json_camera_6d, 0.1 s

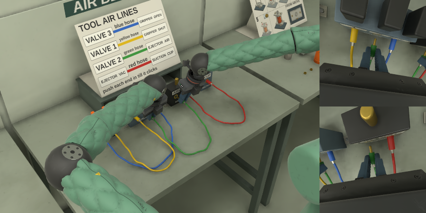R 98 -30 1589, -30 63 71, 77 -27 57, 13. L -34 37 1507, -7 52 85, 77 -51 37, 12. Base. Camera 1038, -1 -77 -63
{"right": {"position": [0.098, -0.030, 1.589], "rotation": [-0.557, -0.723, 0.408, 0.774, -0.273, 0.572], "gripper": 0.013}, "left": {"position": [-0.034, 0.037, 1.507], "rotation": [-0.631, -0.685, 0.363, 0.773, -0.513, 0.373], "gripper": 0.012}, "base": [0.000, 0.000, 0.000]}

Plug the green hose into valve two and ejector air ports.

{"right": {"position": [0.092, -0.032, 1.595], "rotation": [-0.556, -0.724, 0.408, 0.774, -0.273, 0.571], "gripper": 0.000}, "left": {"position": [-0.039, 0.034, 1.512], "rotation": [-0.631, -0.686, 0.363, 0.772, -0.514, 0.373], "gripper": 0.000}, "base": [0.000, 0.000, 0.000]}
